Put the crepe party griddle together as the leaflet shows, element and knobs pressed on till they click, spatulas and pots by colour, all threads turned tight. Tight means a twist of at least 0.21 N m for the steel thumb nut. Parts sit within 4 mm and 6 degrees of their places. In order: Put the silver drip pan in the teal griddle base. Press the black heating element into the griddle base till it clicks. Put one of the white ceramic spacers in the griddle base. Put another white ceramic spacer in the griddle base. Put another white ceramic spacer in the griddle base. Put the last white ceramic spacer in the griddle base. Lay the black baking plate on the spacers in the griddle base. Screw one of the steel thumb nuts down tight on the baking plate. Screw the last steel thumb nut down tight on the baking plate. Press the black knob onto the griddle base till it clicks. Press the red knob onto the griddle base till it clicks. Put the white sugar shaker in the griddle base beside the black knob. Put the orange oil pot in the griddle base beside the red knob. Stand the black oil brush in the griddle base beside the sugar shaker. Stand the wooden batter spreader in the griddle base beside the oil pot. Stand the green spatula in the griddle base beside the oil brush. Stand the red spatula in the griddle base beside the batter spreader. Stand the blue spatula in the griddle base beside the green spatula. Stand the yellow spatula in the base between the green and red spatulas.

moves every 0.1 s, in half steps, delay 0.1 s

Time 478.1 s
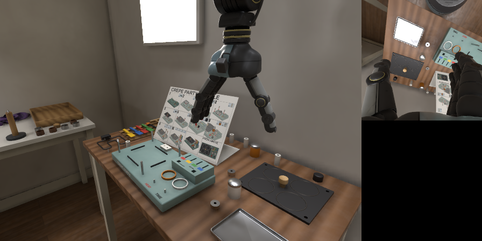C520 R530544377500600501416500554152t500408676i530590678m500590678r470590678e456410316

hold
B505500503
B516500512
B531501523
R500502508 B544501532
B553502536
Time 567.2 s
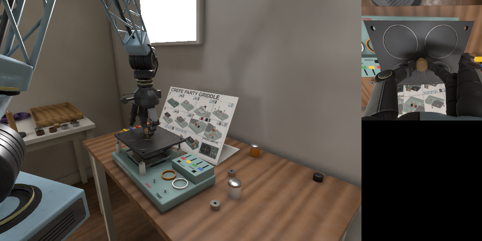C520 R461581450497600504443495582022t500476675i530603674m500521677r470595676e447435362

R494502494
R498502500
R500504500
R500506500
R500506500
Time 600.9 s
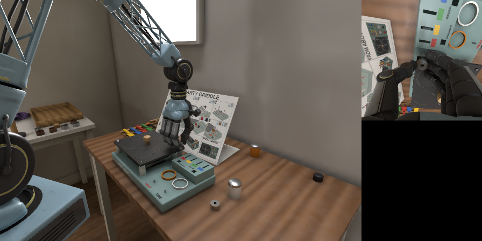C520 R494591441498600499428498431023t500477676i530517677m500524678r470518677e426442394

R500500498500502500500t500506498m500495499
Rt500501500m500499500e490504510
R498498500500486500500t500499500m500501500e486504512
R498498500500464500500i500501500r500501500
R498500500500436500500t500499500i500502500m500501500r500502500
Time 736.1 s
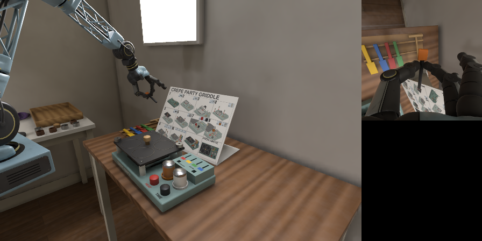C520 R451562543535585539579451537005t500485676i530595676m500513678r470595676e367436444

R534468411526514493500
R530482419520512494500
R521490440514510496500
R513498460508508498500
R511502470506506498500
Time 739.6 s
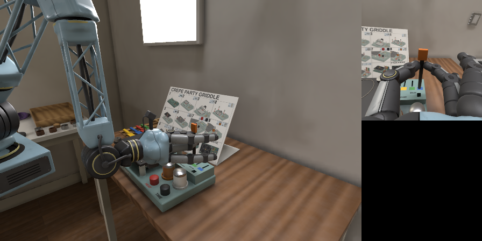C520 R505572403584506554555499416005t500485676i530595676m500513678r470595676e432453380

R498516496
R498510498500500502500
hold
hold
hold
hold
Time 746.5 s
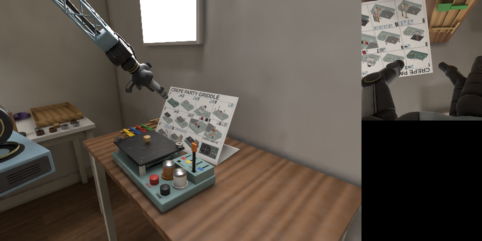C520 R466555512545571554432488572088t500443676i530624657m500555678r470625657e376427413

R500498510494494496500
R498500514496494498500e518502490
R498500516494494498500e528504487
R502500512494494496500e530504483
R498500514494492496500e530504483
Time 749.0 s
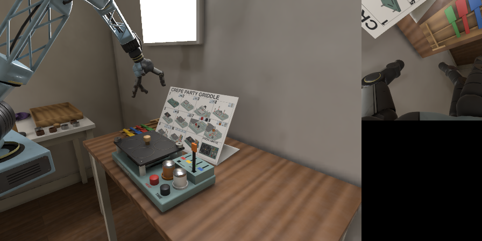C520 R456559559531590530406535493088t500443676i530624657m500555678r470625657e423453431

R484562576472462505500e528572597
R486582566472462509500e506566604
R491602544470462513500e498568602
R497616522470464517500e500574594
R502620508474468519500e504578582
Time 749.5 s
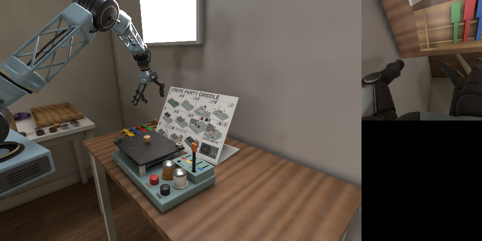C520 R453583573512599511414516452088t500443676i530624657m500555678r470625657e427474459

R504616504478474519500e500578574
R502592502486484516500e503564556
R500564500492494510500e507546530
R502538498496498506500e508528512
R500526498e508518508
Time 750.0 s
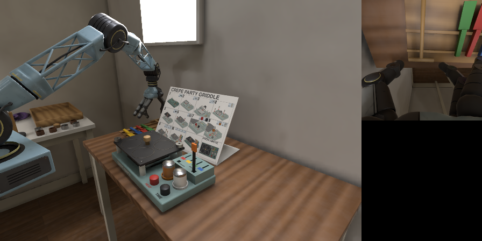C520 R453605574499600499420498440088t500443676i530624657m500555678r470625657e429489472

R500512500
R500502500
hold
hold
R502510502
R502520504500500502500
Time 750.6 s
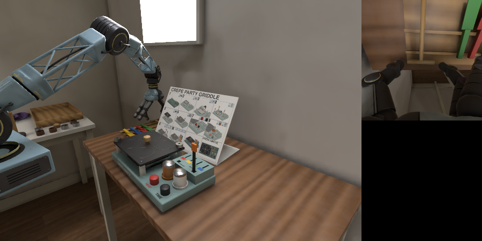C520 R453607574498600499420498440088t500443676i530624657m500555678r470625657e430491472

R500526504
R500522502
R500516500
R500514500
hold
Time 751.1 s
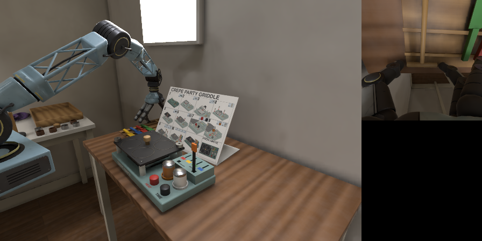C520 R453613575498600499420497440088t500443676i530624657m500555678r470625657e431494474

hold
R500500498
hold
R500500500
hold
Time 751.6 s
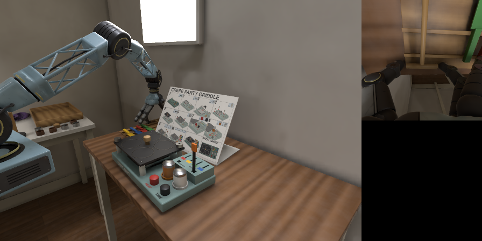C520 R453613575498600499420497440088t500443676i530624657m500555678r470625657e431494474

hold
R500498500
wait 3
R498500500t500504500m500497499
Rt500506500m500496499
Rm500495500
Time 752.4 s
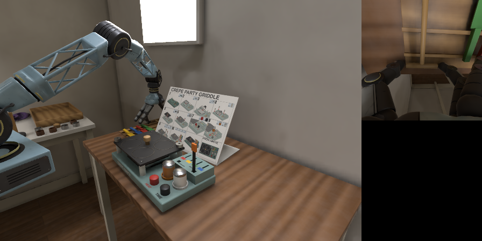C520 R453613575498600499420497440084t500445676i530624657m500552678r470625657e431494474

R500498498t500505500m500495500
Rt500505500m500495500
Rt500500501m500499500
Rt500502500i500499501m500497500r500499501
R500500500t500501500i500497502r500497503
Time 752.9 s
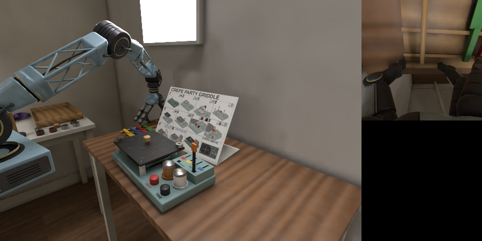C520 R453613574498600499420497440078t500448676i530623658m500549678r470624658e431494474

Rt500503500i500496503r500496503
R500498500i500497503m500497500r500496503
R500492500i500495504
R500484498i500495504r500495503
R502466496i500496503r500496503
R506440494
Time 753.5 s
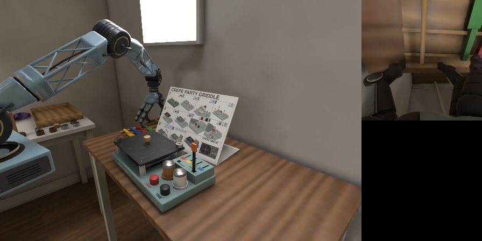C520 R453609574498600499420497440077t500449676i530617664m500549678r470617663e430492473

R506422492496498496500
R506418492486498490500
R504420494478500485500
R504422494476500481500
R504420488474500481500
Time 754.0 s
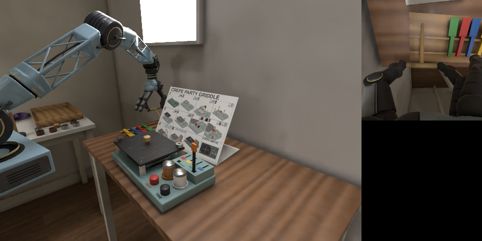C520 R455588572507599487421498439077t500449676i530617664m500549678r470616664e422484474

R502420480474500481500
R501432478478500483500
R500450480484500486500
R500472488488500492500
R500484494492500496500
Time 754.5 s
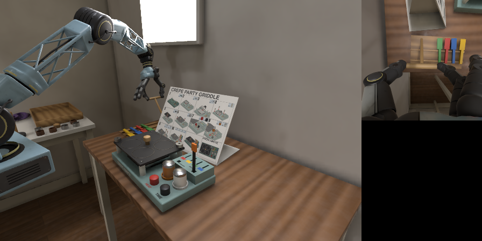C520 R455572567520593470421497439077t500449676i530617664m500549678r470616664e413481478

R500490496494500496500
R500496498498500498500
hold
hold
R500498498
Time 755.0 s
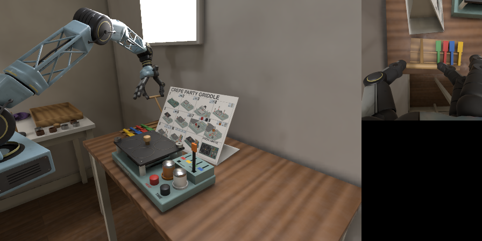C520 R455571566521593469421497439077t500449676i530617664m500549678r470616664e412481479

hold
R500500498
hold
R500500498
hold
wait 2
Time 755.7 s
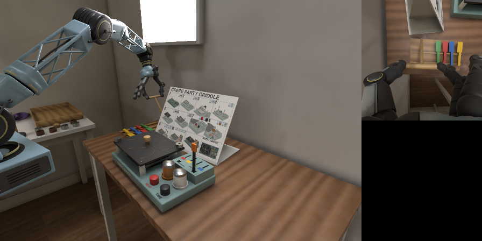C520 R455571566521593469421497439077t500449676i530616664m500549678r470616664e412480478

R500466500500502500500
R502430498502506502500
R504400486506514504500
R511390468508522506500
R515398440510526506500
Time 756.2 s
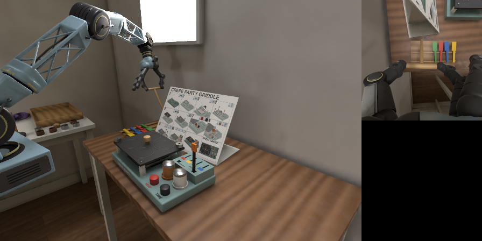C520 R457549562514595471414497450077t500449676i530616664m500549678r470616664e412474473

R522416414512528506500
R529440393514530506500
R533462381514534508500
R535480375516536508500
R535490375516538506500
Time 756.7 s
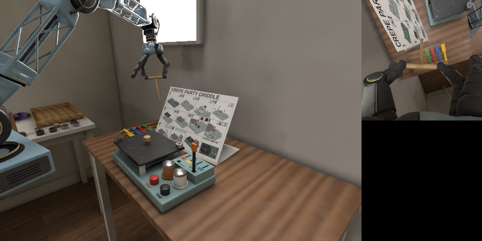C520 R465538531502598483403498478077t500449676i530616664m500549678r470616664e412452445

R533494373518538504500
R531498373518540502500
R531498371518540502500
R533498373518540500500
R533498375520542498500
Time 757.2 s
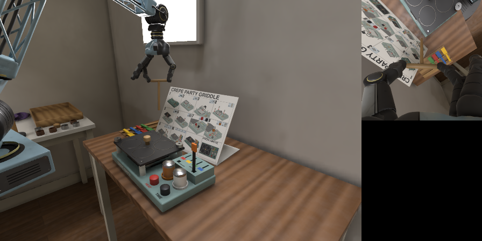C520 R472537501497600499401497511077t500449676i530616664m500549678r470616664e402436417

R531498375520542496500
R529500373518540496500
R529500373516538494500
R529500375514538492500
R529498375514536492500
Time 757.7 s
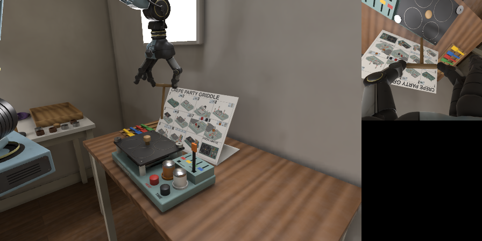C520 R481537467505599516412497547077t500449676i530616664m500549678r470616664e384428401

R531502377514534490500
R531508377512534490500
R527516379510530490500
R527528381508528492500
R525550393506524492500
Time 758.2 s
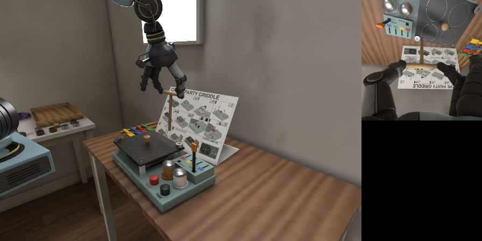C520 R489541434520595524430496571077t500449676i530616664m500549678r470616664e374425394

R522568412504520492500
R513562446502514494500
R505546476
R500532494
R500522498
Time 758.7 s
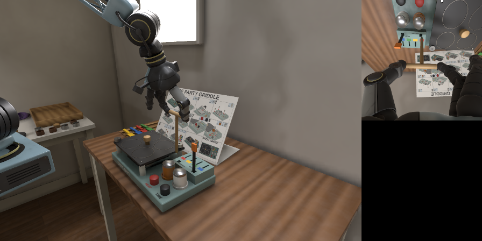C520 R492555420526594524438497578077t500449676i530616664m500549678r470616664e379426392

R500512498
R500508500
R500504500500502500500
hold
hold
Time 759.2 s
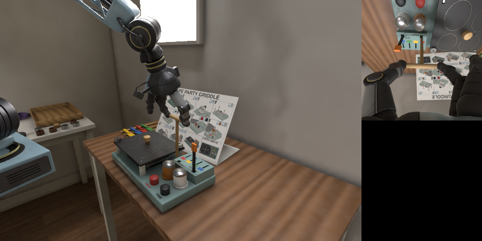C520 R492557420526594524438497579077t500449676i530616664m500549678r470616664e380426392

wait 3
R500500502
hold
hold
R500500500
hold
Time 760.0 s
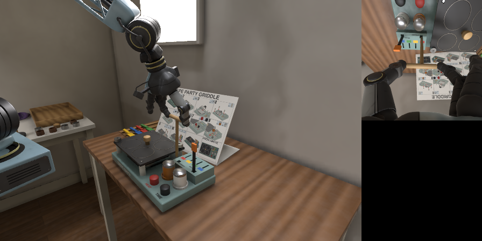C520 R492557420526594524438497579077t500449676i530616664m500549678r470616664e380426392

hold
R500512498502500496500
R498524498504500492500
R498524498504500494500
R500516500
R500510500
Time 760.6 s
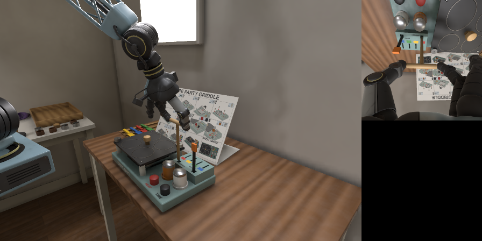C520 R492562420529592526438498579077t500449676i530616664m500549678r470616664e382427391

R500508500
R500508500
R500510500
R500508500
R500504500
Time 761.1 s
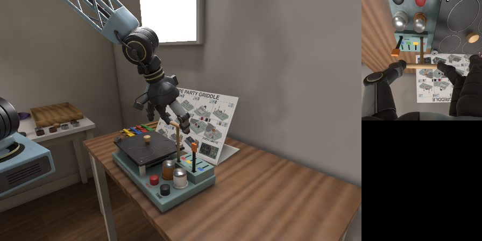C520 R492564420530592526438498579077t500449676i530616664m500549678r470616664e383427391

R500502500
hold
hold
R498500500
hold
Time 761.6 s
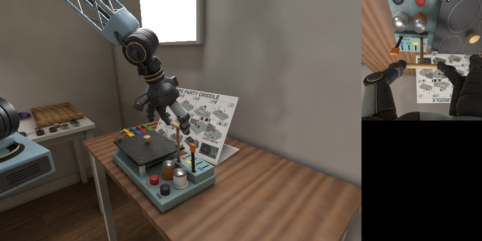C520 R492564420530592526438498579077t500449676i530616664m500549678r470616664e383427391

hold
hold
R500506500502500498500
R500512500502500496500
R500518500
